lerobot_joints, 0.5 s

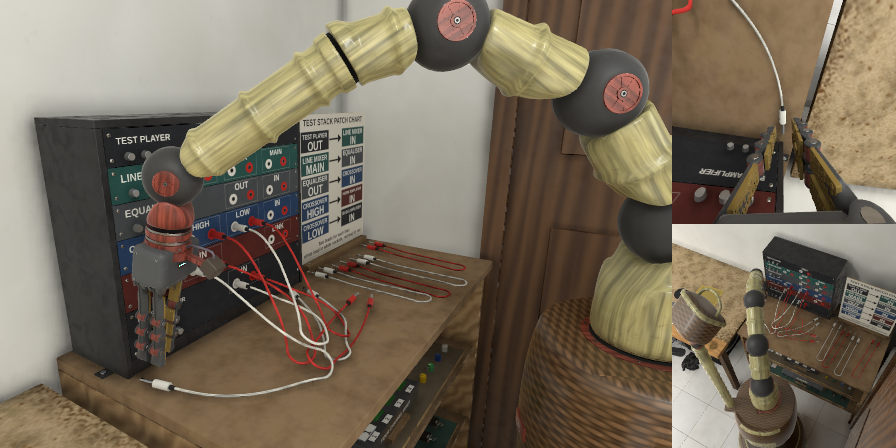R joints -12 36 22 65 -5 46 23, 787 141 83, 20 -3 -98, 13 99 0, 25. Torso joints 139. Base. Camera 397 724 461, 18 -95 -27, -98 -18 0
{"j1.pos": -11.9, "j2.pos": 36.3, "j3.pos": 21.6, "j4.pos": 65.5, "j5.pos": -5.4, "j6.pos": 45.6, "j7.pos": 23.0, "grip.pos": 19, "t1.pos": 139.2, "forward.pos": 0.0, "left.pos": 0.0, "turn_left.pos": 0.0}

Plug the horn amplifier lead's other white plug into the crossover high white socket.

{"j1.pos": -11.8, "j2.pos": 38.1, "j3.pos": 23.9, "j4.pos": 66.4, "j5.pos": -5.4, "j6.pos": 40.7, "j7.pos": 23.8, "grip.pos": 19, "t1.pos": 139.2, "forward.pos": 0.2, "left.pos": 0.0, "turn_left.pos": 0.0}
